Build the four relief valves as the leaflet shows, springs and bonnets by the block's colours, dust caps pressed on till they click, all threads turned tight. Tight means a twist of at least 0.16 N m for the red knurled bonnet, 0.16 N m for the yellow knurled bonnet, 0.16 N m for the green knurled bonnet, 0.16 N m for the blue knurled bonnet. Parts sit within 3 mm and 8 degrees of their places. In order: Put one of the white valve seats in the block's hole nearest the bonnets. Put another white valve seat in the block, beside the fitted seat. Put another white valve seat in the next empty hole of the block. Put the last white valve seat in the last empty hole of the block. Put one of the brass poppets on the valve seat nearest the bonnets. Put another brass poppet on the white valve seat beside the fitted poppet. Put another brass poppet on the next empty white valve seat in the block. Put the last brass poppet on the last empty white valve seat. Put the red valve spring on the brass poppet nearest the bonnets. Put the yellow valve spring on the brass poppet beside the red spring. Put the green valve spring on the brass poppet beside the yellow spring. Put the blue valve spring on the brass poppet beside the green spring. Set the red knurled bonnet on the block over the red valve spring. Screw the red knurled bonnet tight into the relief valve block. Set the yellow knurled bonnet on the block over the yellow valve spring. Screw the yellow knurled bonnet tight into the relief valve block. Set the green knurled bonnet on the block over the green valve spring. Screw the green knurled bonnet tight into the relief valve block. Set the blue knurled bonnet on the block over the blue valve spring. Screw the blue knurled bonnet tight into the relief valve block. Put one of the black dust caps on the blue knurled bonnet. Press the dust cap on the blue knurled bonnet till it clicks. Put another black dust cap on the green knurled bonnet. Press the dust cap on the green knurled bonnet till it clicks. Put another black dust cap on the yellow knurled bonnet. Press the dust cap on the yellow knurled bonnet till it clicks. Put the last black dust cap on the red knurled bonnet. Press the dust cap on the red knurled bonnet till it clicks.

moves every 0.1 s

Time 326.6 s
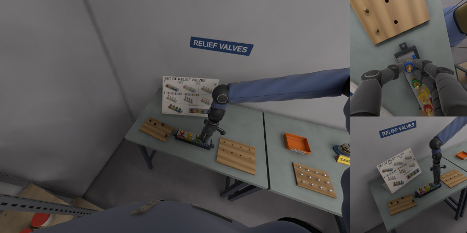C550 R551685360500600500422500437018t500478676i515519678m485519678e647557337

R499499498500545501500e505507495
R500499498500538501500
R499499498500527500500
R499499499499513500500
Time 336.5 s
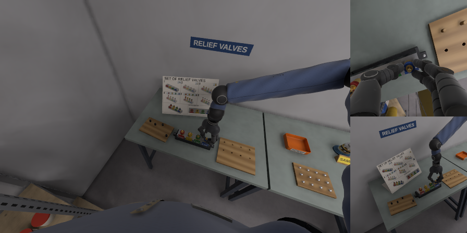C550 R551687360500600499568500426018t500478676i515519678m485519678e644550339

R500498499500536500500
R500499499500543500500e505507496
R500499499500540500500
R499498499500533500500
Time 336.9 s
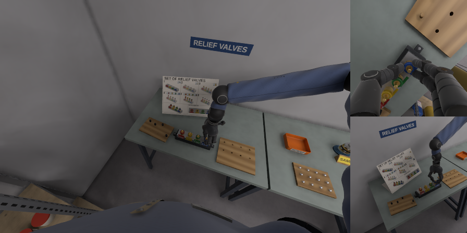C550 R551686360499600500518500402018t500478676i515517677m485519678e646553338

R499499499500529500500
R499499498500527500500
R498499499500521500500t500517493i500490496m500483494
R497499499500514500500
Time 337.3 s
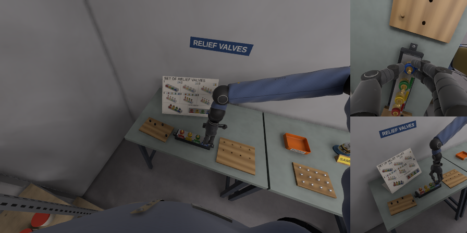C550 R551687360500600500484500401017t500479676i515515677m485522678e647556337

R496498499500511500500e499501500
R498499499500496500500e502501498
hold
hold
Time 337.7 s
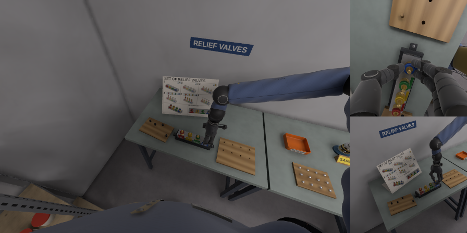C550 R551687360500600500485500401017t500479676i515515677m485521678e647556337

R499499499
hold
Rt500509497i500496498m500490497
Rt500499500i500499500m500499500
Rt500498500i500501500m500501500
Rt500498500i500503500m500503500
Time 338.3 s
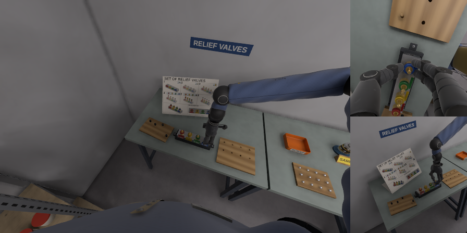C550 R552687360499600500485500401021t500476676i515516677m485523678e647556337

Rt500497500i500504500m500503500
hold
Rm500502500
Rt500501500m500501500
R498494499t500501500i500505500
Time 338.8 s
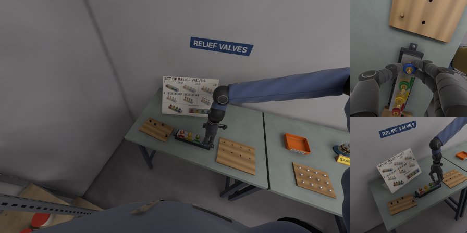C550 R552687360499600500485500401026t500474676i515520677m485526678e647556337

R497485500t500500501
R487479503t500499501i500505501
R470478506500501500500
R453485510500502499500t500499500
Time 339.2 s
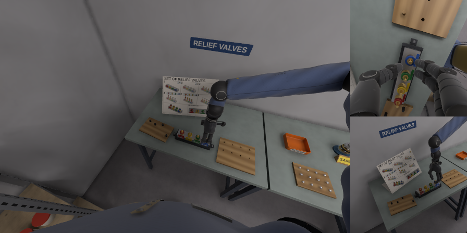C550 R545680361499600500485500401029t500474677i515525678m485526678e643553340

R442495514500503499500e451499535
R438503517500503500500e446505534
R439505519500503500500e446509530
R440506520500503500500e445511527
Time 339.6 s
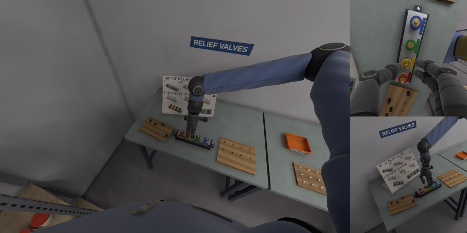C550 R521679368500600500480500402030t500473677i515525678m485526678e620553355

R441506524501504500500e444510524
R443507528501504500500
R444505532501504500500
R447506533501503501500
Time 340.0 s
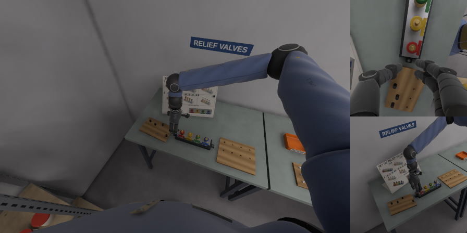C550 R497683380501600499475500403030t500473677i515525678m485526678e595558364

R450507534501503501500
R456508532501503500500
R464508527501502500500e460506506
R474510520
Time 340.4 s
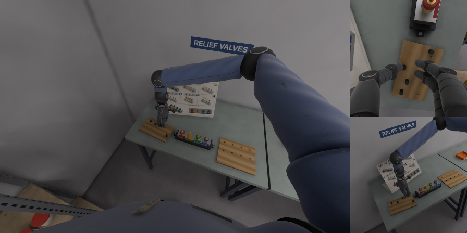C550 R478687393501600499471499404030t500473677i515525678m485526678e575561368

R484510512501501501500
R491509506
R497506502
R498503500501500500500
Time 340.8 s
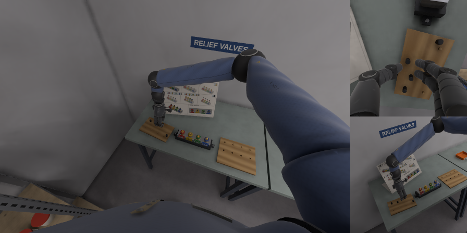C550 R474691397500600499470499405030t500473677i515525678m485526678e570564368

R499501500
hold
hold
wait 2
R499500499t500505500i500495500m500494500
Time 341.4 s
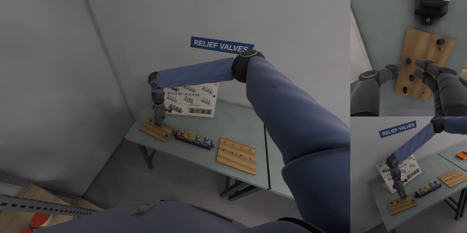C550 R474691397500600500470500405030t500473677i515525678m485526678e570564368

R499502499
R499503499t500501500i500499500m500499500
R499504500t500504499i500497499m500497499
R499504500t500501500i500499500m500499500
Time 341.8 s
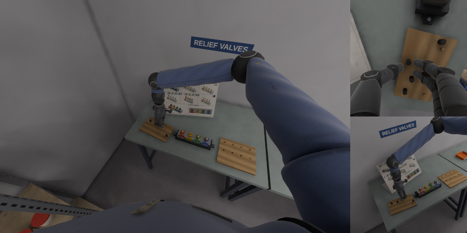C550 R474693398500600500470500405022t500477677i515522678m485522678e570565368

R500504499t500504499i500497499m500496499
R500504499t500505499i500496499m500495499
R499504499t500500501i500499500m500499500
R499504499t500498501i500501501m500501501
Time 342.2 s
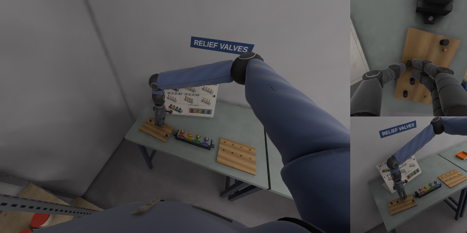C550 R474695398500600500470500405014t500481676i515518677m485517677e570567368

R499504499
R499504499
R499504499m500501500
R499499499
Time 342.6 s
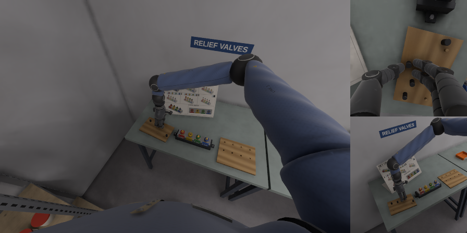C550 R474697398500600500470500405018t500479677i515519678m485519678e569568368

hold
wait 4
Rt500501500i500499500m500499500
Rt500505500i500495500m500495500
R500499500
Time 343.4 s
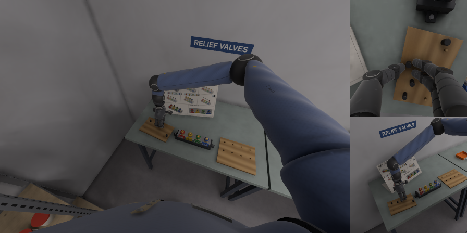C550 R474696398500600500470500405014t500481677i515517678m485517678e569568368

Rt500505500i500495500m500495500
R499499499t500505500i500495500m500494500
Rt500501500i500499500m500495500
Rm500494500
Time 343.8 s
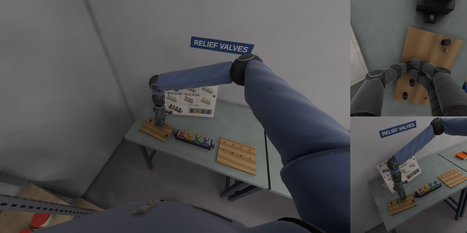C550 R474696398500600500470500405007t500484677i515515679m485511678e569568368

Rt500502499i500498499m500499499
Rt500505499i500496499m500499499
R499494499
R500485499t500504499
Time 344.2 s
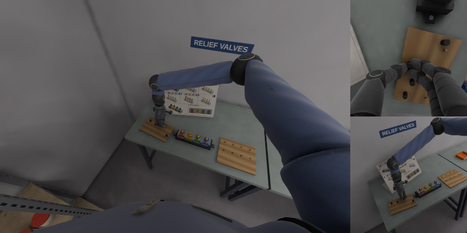C550 R474695398500600500470500405004t500486677i515516679m485509677e570568368

R507474495
R518465489
R533466482e537470497
R546475475e543464495
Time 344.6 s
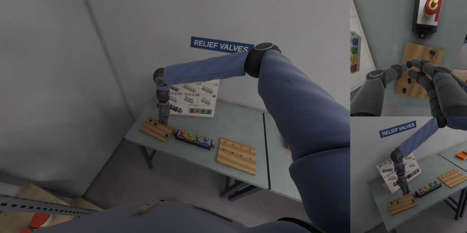C550 R485682392500600501470501405004t500486677i515516679m485509677e580558367

R553485471e550473491
R555490470e555485487
R556492470
R556492471
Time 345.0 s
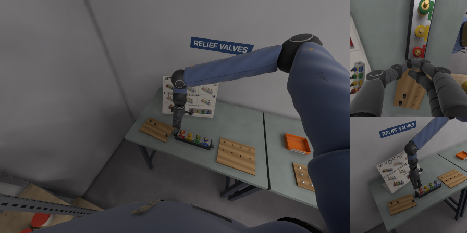C550 R508678380499600501470501405004t500486677i515516679m485509677e603550362

R556493470
R556492470e556492474
R555493470e553492472
R553493471e551493470
